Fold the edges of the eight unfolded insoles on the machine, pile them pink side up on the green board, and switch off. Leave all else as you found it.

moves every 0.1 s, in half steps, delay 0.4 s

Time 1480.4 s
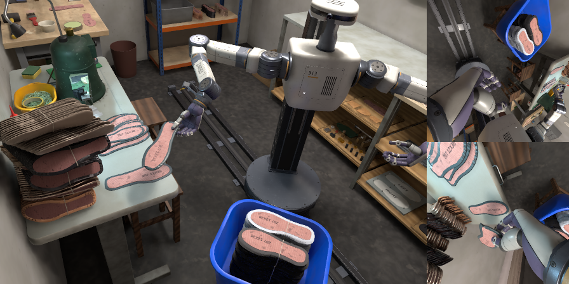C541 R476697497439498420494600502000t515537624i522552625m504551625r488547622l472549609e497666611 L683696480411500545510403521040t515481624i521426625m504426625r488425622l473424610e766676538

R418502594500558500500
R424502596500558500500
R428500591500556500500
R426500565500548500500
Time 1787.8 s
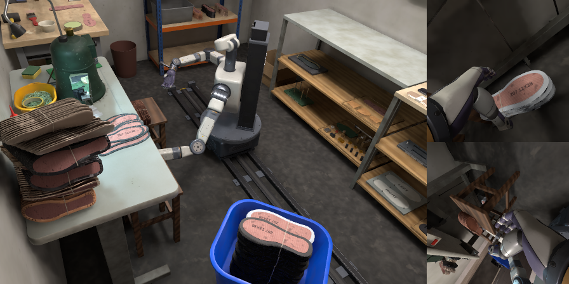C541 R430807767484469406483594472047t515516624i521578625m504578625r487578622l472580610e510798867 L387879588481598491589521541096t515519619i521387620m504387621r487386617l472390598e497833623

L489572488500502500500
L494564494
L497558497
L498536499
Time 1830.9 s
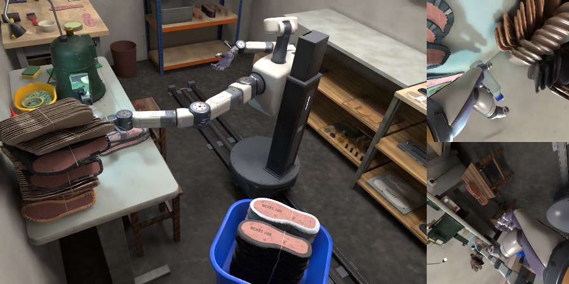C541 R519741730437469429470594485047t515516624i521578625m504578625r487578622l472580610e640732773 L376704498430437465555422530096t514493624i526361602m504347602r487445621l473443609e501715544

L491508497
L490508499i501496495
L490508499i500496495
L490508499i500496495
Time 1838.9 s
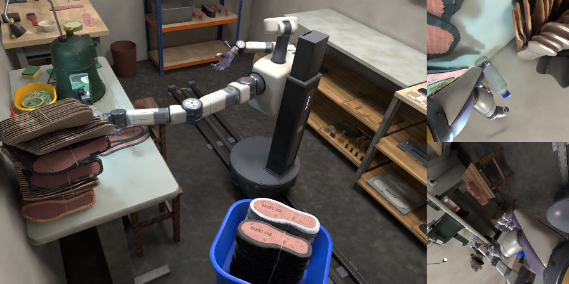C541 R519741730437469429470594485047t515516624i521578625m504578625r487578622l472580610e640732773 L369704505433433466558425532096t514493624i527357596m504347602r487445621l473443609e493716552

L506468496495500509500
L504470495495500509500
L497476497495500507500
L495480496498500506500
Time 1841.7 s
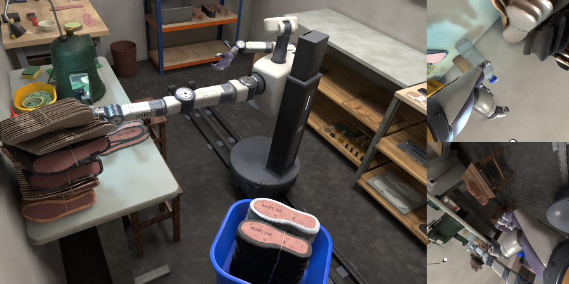C541 R519741730437469429470594485047t515516624i521578625m504578625r487578622l472580610e640732773 L368689504443423473568437537096t514493624i527357596m504347602r487445621l473443609e482713568

L496500505m500500499
L498500506m500499498
L498500506m500500499
L498500506
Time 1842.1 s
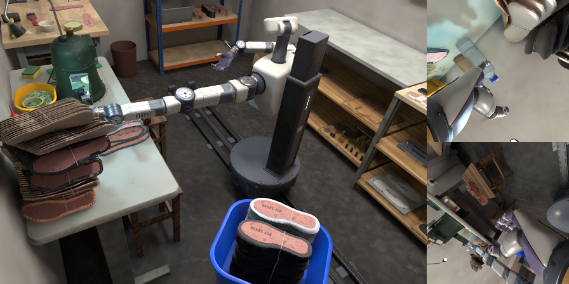C541 R519741730437469429470594485047t515516624i521578625m504578625r487578622l472580610e640732773 L367689505443423473568437536096t514493624i527357596m505346602r487445621l473443609e482713568

L496500505500502500500m499501501
hold
L500500500
hold
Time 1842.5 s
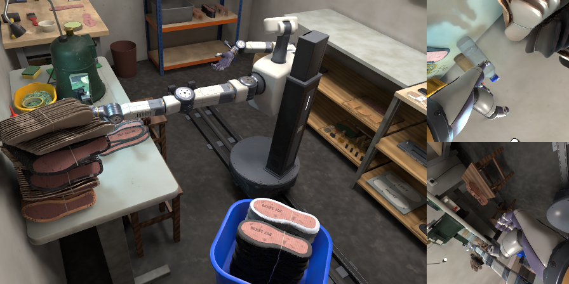C541 R519741730437469429470594485047t515516624i521578625m504578625r487578622l472580610e640732773 L367689506443423473568437536096t514493624i527357596m505346601r487445621l473443609e482713569

hold
hold
hold
L499500502
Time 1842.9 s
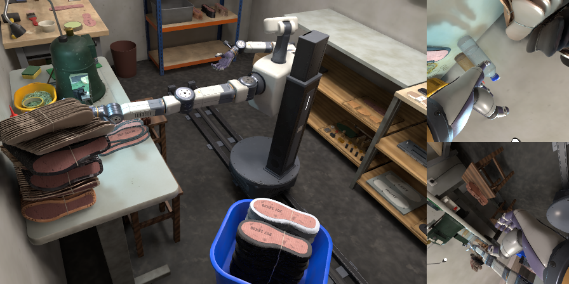C541 R519741730437469429470594485047t515516624i521578625m504578625r487578622l472580610e640732773 L366689507442423474569437536096t514493624i527357596m504347602r487445621l473443609e482713569

L499498504
hold
Le501500496
L500500500
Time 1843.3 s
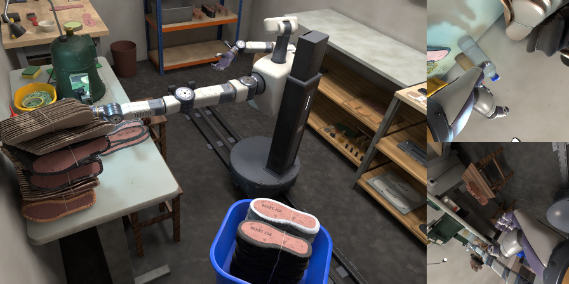C541 R519741730437469429470594485047t515516624i521578625m504578625r487578622l472580610e640732773 L366689507442423474569437536096t514493624i527357596m504347602r487445621l473443609e482713569

hold
hold
L499502502e508506484
L502502501e516510472
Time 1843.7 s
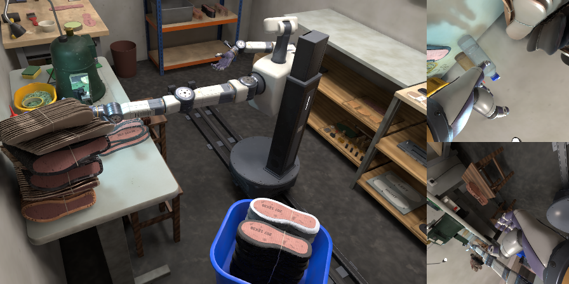C541 R519741730437469429470594485047t515516624i521578625m504578625r487578622l472580610e640732773 L366689507443423474569437536096t514493624i527357596m504347602r487445621l473443609e482713569

L505500498e518510466
L505500498e515506476
L504500499501500503500e511506481
L504500501
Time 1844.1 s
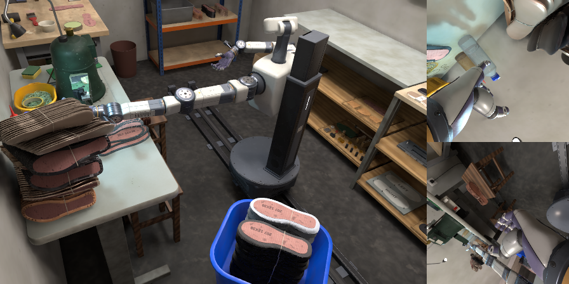C541 R519741730437469429470594485047t515516624i521578625m504578625r487578622l472580610e640732773 L366689508442423474569437536096t514493624i527357596m504347602r487445621l473443609e483714566

L504500501
L504502499
L504502499
L504502499m501499500
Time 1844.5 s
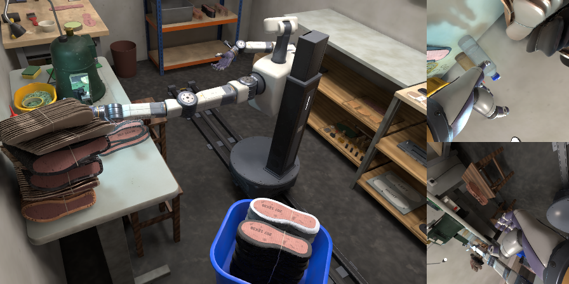C541 R519741730437469429470594485047t515516624i521578625m504578625r487578622l472580610e640732773 L367689507443422473569437535096t514493624i527357596m504347602r487445621l473443609e486715562

L505506498
L504508495
L503510492501498498500m500500499
L503514491m500498498
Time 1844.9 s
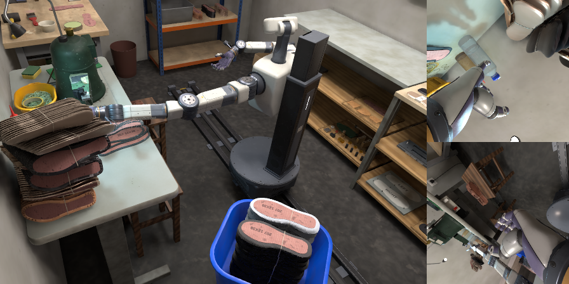C541 R519741730437469429470594485047t515516624i521578625m504578625r487578622l472580610e640732773 L368689507443422473569437535096t514493624i527357596m504346602r487445621l473443609e488715559

L505514491501498498500m500497496
L503516491
L501514492
L498512493501500498500
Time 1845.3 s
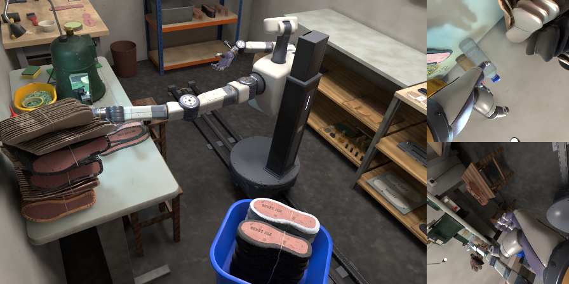C541 R519741730437469429470594485047t515516624i521578625m504578625r487578622l472580610e640732773 L369691506443423472569437536096t514493624i527357596m505347603r487445621l473443609e488716558

L498510493
L496508494
L493508495
L492506499e475496542
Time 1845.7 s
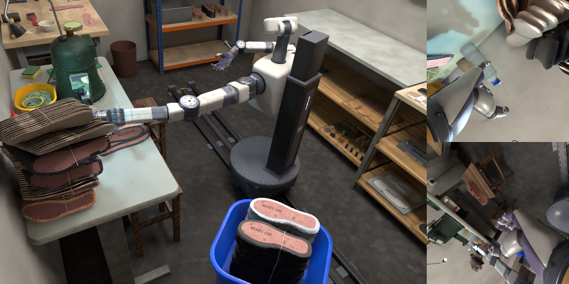C541 R519741730437469429470594485047t515516624i521578625m504578625r487578622l472580610e640732773 L369694505443423472568436536096t514493624i527357596m505345600r487445621l473443609e488716558

L496502499e481496531
Le490496518
hold
hold
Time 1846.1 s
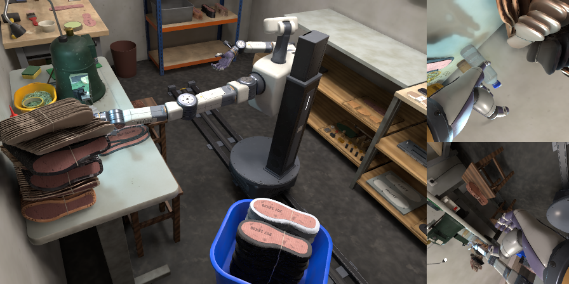C541 R519741730437469429470594485047t515516624i521578625m504578625r487578622l472580610e640732773 L368696503442423472568436536096t514493624i527357596m505345600r487445621l473443609e485716564

L497500501501500498500
hold
L500500500
hold
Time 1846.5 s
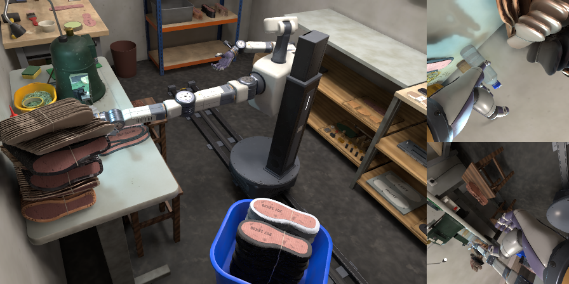C541 R519741730437469429470594485047t515516624i521578625m504578625r487578622l472580610e640732773 L368696503442423472568436536096t514493624i527357596m505345600r487445621l473443609e483716566

hold
hold
hold
L499500502
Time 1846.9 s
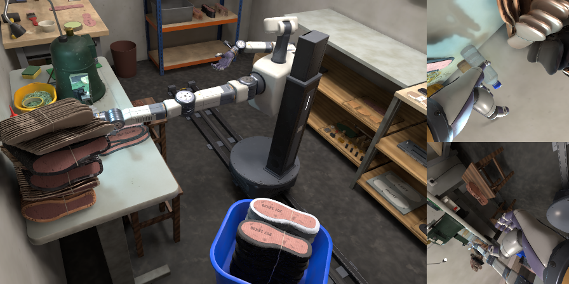C541 R519741730437469429470594485047t515516624i521578625m504578625r487578622l472580610e640732773 L368696503442424472567435536096t514493624i527357596m505345600r487445621l473443609e483716566

L499500504
L498500506
L498500506
L498500506
L498500506
L498500506m499498497e495500507
L496500505m498496494e495500507
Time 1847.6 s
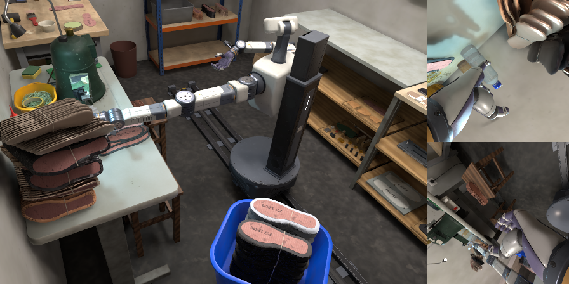C541 R519741730437469429470594485047t515516624i521578625m504578625r487578622l472580610e640732773 L367696504442424472567435536096t514493624i527357596m505345600r487445621l473443609e483716566

L496500505e495500507
L499502504m498496494e498500506
L499502504m498496494e496500505
L499502504500502500500m499496494e498500506
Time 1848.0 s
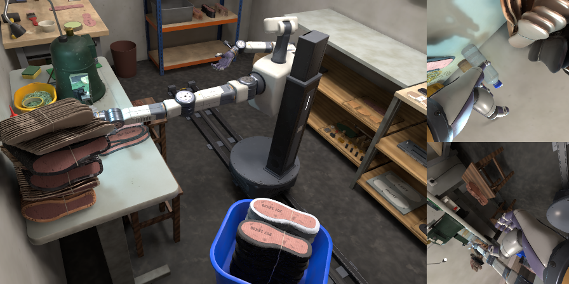C541 R519741730437469429470594485047t515516624i521578625m504578625r487578622l472580610e640732773 L367696505442424472567435536096t514493624i527357596m505345600r487445621l473443609e483716567

L498500506m500496494
L498500506m501498496
L498500506m502501501
L498500506m502505507
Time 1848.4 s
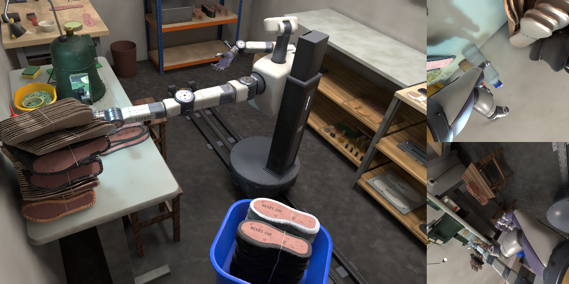C541 R519741730437469429470594485047t515516624i521578625m504578625r487578622l472580610e640732773 L366696506442424472567435536096t514493624i527357596m503342596r487445621l473443609e482716568

L499500504m502509512
Lm500510512
Lm498510511
Lm497507508
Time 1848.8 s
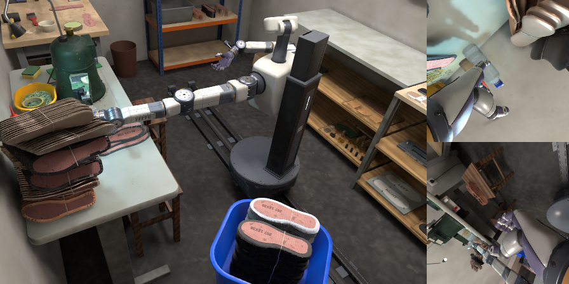C541 R519741730437469429470594485047t515516624i521578625m504578625r487578622l472580610e640732773 L366696507441424472567435535096t514493624i527357596m505339591r487445621l473443609e482715569

Lm498499499
Lm500495494
Lm501492491
Lm501490488
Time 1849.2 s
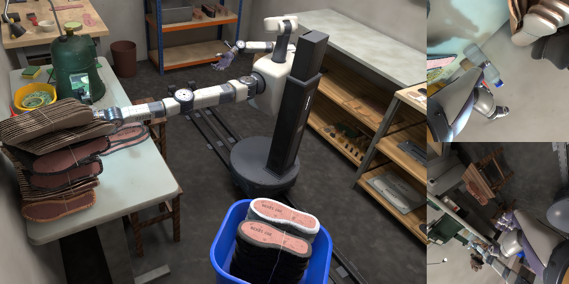C541 R519741730437469429470594485047t515516624i521578625m504578625r487578622l472580610e640732773 L366696507441424472567435535096t514493624i527357596m505352607r487445621l473443609e482715569

L499500502m501493491
L499500504
L498500506502502501500m500502503
L498502506m499507510
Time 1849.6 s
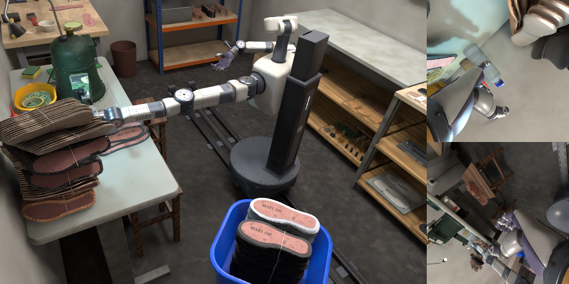C541 R519741730437469429470594485047t515516624i521578625m504578625r487578622l472580610e640732773 L366696507441424472567435535096t515493624i527357596m504348603r487445621l473443609e482715569

L499502504m498509511e499504504
L498500506m499506506e495504507
L498500506m499500500e498504506
L499498504499502502500m500496496e499500502
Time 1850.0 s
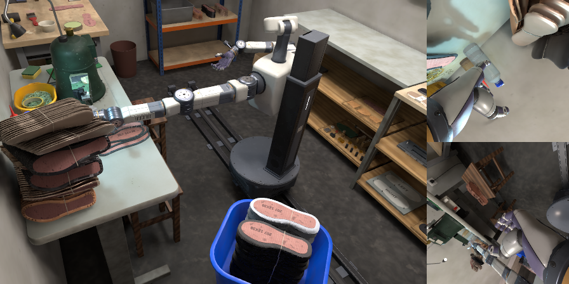C541 R519741730437469429470594485047t515516624i521578625m504578625r487578622l472580610e640732773 L365696508441424472568435535096t514493624i527357596m505341595r487445621l473443609e482715569

L499500502m501495494
L499500504m501496494
L496502505m501496494
L496500505500502500500m500499498
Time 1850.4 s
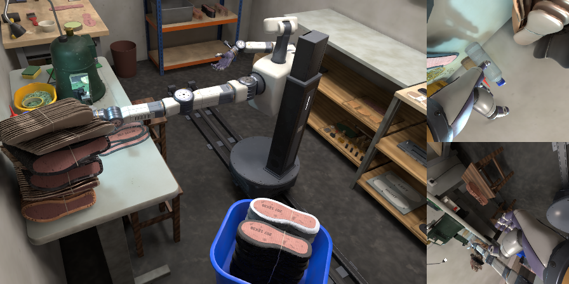C541 R519741730437469429470594485047t515516624i521578625m504578625r487578622l472580610e640732773 L365696509441424472568435534096t515493624i527357596m504348604r487445621l473443609e481716570

L496500505m500503503
L499500504m499506508
Lm499506507
Lm498504505
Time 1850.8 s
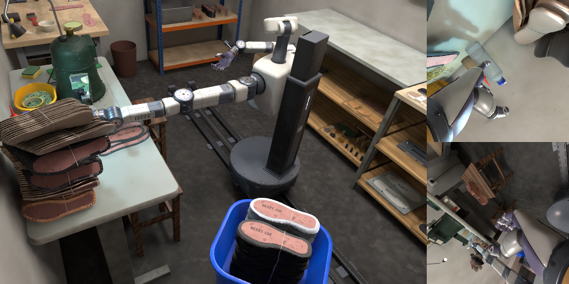C541 R519741730437469429470594485047t515516624i521578625m504578625r487578622l472580610e640732773 L365696509442424473569436534096t515493624i527357596m505343597r487445621l473443609e481716570

Lm499503504
hold
Lm501498498
L499502502m501497496e503500492
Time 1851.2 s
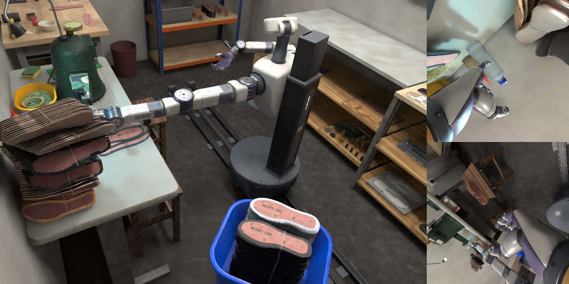C541 R519741730437469429470594485047t515516624i521578625m504578625r487578622l472580610e640732773 L364696510441424473569435533096t514493624i527357596m504349604r487445621l473443609e481716570

Lm501495494e512504477
L503500499m501495493e519506464
L507498498m501495493e524508455
L508498496499498497500e522508461
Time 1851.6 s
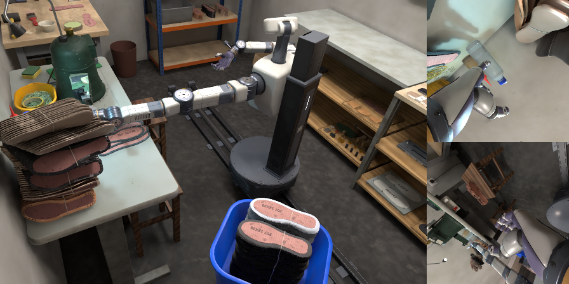C541 R519741730437469429470594485047t515516624i521578625m504578625r487578622l472580610e640732773 L364696510441424473569435533096t515493624i527357596m504349605r487445621l473443609e481716570

L508500496m500500501
L507502492m499503504
L509502486500498500500m499504505
L505504485
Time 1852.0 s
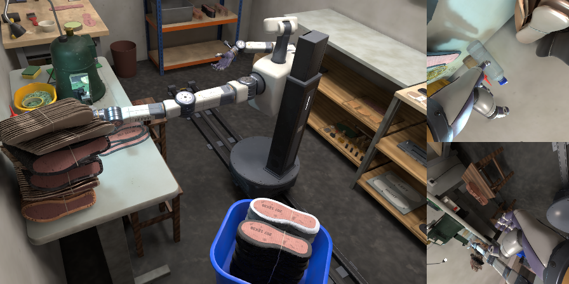C541 R519741730437469429470594485047t515516624i521578625m504578625r487578622l472580610e640732773 L365696510441424473569435533096t515493624i527357596m505343597r487445621l473443609e485717563

L502504488500498500500
L499506491
L496506494m500500501e475494540
L495502496e473490546
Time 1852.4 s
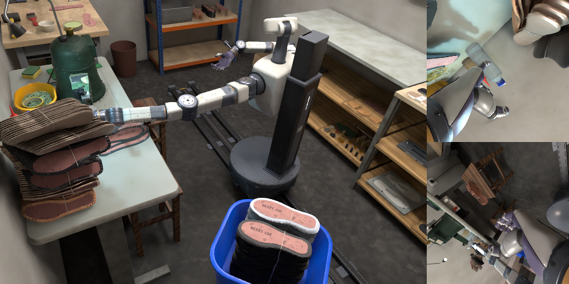C541 R519741730437469429470594485047t515516624i521578625m504578625r487578622l472580610e640732773 L366696508441424473568435534096t514493624i527357596m504346600r487445621l473443609e487718561

L495496502
L499496504m500499499
L499498504m500496494
L496500505
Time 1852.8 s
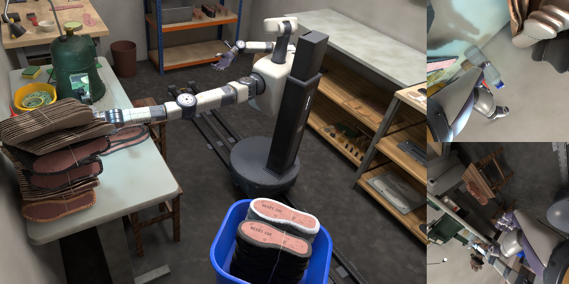C541 R519741730437469429470594485047t515516624i521578625m504578625r487578622l472580610e640732773 L366698506441424472567435535096t515493624i527357596m504346601r487445621l473443609e483717567

L496500505500502500500m499496494
L496500505
L497502503m498496494
L495502507m499496494
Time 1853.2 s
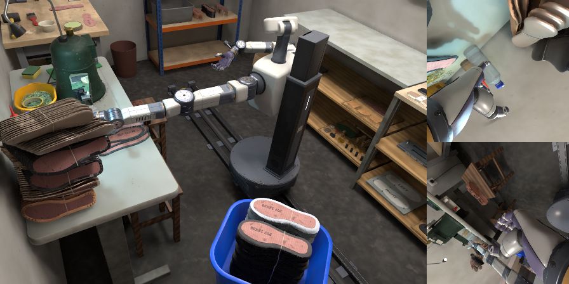C541 R519741730437469429470594485047t515516624i521578625m504578625r487578622l472580610e640732773 L366697507441424472567435535096t514493624i527357596m505345600r487445621l473443609e482716569

hold
L496500505m500496494
L499500504m501496494
L496500505500502500500m501499499
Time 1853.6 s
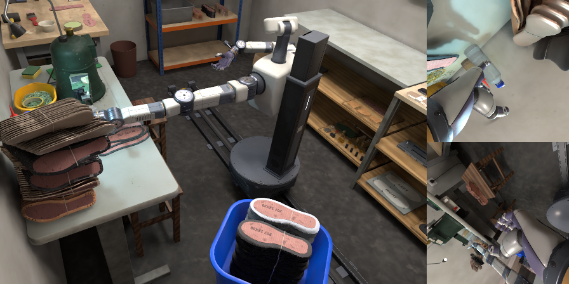C541 R519741730437469429470594485047t515516624i521578625m504578625r487578622l472580610e640732773 L365697508441424473567435534096t514493624i527357596m504343598r487445621l473443609e482716569

L496498505m501503505
L499498504m500507509
L498500506m499507509
L498500506m499502502
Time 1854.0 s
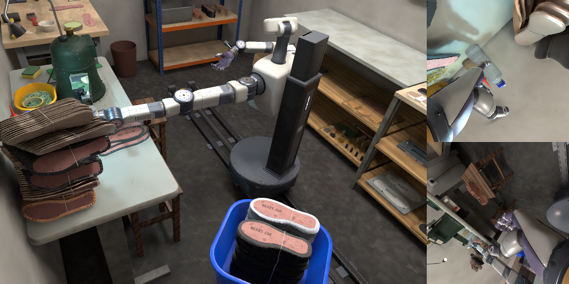C541 R519741730437469429470594485047t515516624i521578625m504578625r487578622l472580610e640732773 L365697509441424473567435534096t514493624i527357596m504339593r487445621l473443609e481717570

L498500506m499496495
L499498504m500496495
L499500504500502500500m500496494
L499502504m500496494e506500487
